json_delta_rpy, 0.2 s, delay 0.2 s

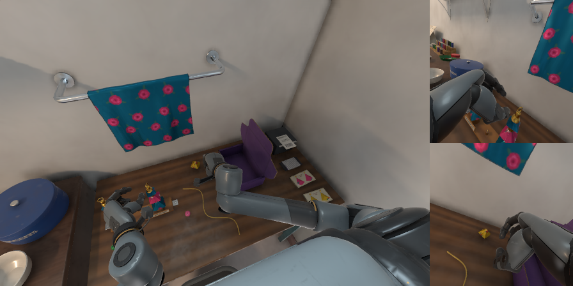R 494 -125 892, 23 16 -96, 96 -22 19, 10, tips 17 26 108, 25 62 109, 6 44 75, -13 40 67. L 428 135 985, 74 -31 -59, -49 -85 -17, 14, tips 16 -25 123, 25 -67 125, 6 -44 75, -13 -41 66. Base. Camera 124 -26 1493, 62 -22 -75, -33 -94 0

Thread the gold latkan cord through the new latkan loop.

{"right": {"position": {"x": 0.7, "y": 27.7, "z": -29.5}, "rotation": {"roll": -3.5, "pitch": 4.4, "yaw": 2.8}, "grip": 0.06, "thumb": {"thumb_x": 0.0, "thumb_y": -0.7, "thumb_z": 0.0}, "index": {"index_x": -0.1, "index_y": 0.9, "index_z": -0.1}, "middle": {"middle_x": 0.0, "middle_y": 0.0, "middle_z": -1.3}}, "left": {"position": {"x": 4.4, "y": 1.2, "z": -1.9}, "rotation": {"roll": 4.6, "pitch": -3.1, "yaw": -5.7}, "grip": 0.15}}
